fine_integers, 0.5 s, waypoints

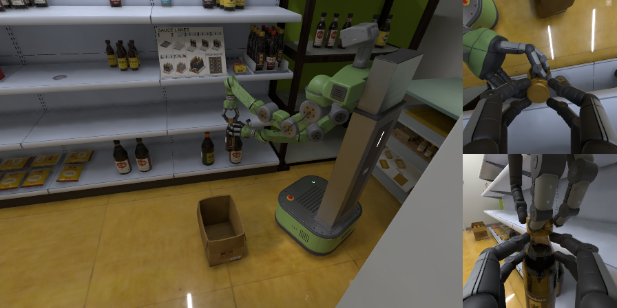R 636 260 618, 91 41 0, 41 -91 0, 24, tips 19 -19 144, 18 20 145, -18 31 146, -18 -32 146. L 643 262 668, 0 0 -100, 62 79 0, 26, tips 19 20 145, 18 -23 146, -18 -21 146, -18 20 145. Base. Camera -497 1189 1489, 61 -51 -60, -62 -78 3
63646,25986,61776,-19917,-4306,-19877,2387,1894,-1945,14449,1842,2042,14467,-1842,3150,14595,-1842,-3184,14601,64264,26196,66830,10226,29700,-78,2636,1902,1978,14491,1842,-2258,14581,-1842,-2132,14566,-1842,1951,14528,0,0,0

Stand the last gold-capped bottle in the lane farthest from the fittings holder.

63640,26010,62217,-19823,-4266,-19941,897,1886,904,12893,1842,-2067,11971,-1842,-1951,11903,-1842,1963,11907,64200,26141,67419,10239,29719,-100,3861,1880,2690,14642,1842,-2810,14690,-1842,-2800,14651,-1842,2745,14663,0,4,-1
